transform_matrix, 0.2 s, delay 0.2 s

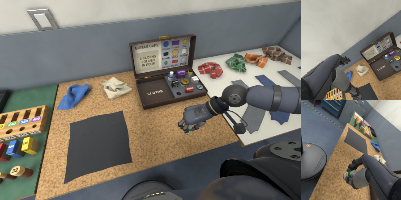R 305 -257 108, 0 0 -100, 25 97 0, 14, tips 16 32 124, 23 58 125, 6 64 125, -10 42 56, -22 41 51. L 499 -96 558, 0 0 -100, -100 0 0, 96, tips 15 12 123, 21 -106 124, 4 -106 125, -13 -107 122, -28 -104 102. Base. Head -18 52. Camera 121 -23 626, 59 -19 -79, -31 -95 0
right matrix: -0.968 0.252 -0.004 0.305 0.253 0.968 -0.001 -0.257 0.003 -0.002 -1.000 0.108; gripper: 0.014; thumb: 0.016 0.032 0.124; index: 0.023 0.058 0.125; middle: 0.006 0.064 0.125; ring: -0.010 0.042 0.056; little: -0.022 0.041 0.051
left matrix: 0.001 -1.000 0.000 0.499 -1.000 -0.001 0.000 -0.096 0.000 0.000 -1.000 0.558; gripper: 0.096; thumb: 0.015 0.012 0.123; index: 0.021 -0.106 0.124; middle: 0.004 -0.106 0.125; ring: -0.013 -0.107 0.122; little: -0.028 -0.104 0.102
base: 0.000 0.000 0.000
head: -0.313 0.908

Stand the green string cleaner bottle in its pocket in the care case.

right matrix: -0.908 0.420 -0.005 0.372 0.420 0.908 0.000 -0.278 0.005 -0.002 -1.000 0.112; gripper: 0.000; thumb: 0.017 0.049 0.118; index: 0.022 0.049 0.122; middle: 0.006 0.054 0.121; ring: -0.010 0.043 0.056; little: -0.021 0.041 0.052
left matrix: 0.001 -1.000 0.000 0.500 -1.000 -0.001 0.000 -0.096 0.000 0.000 -1.000 0.558
head: -0.311 0.908
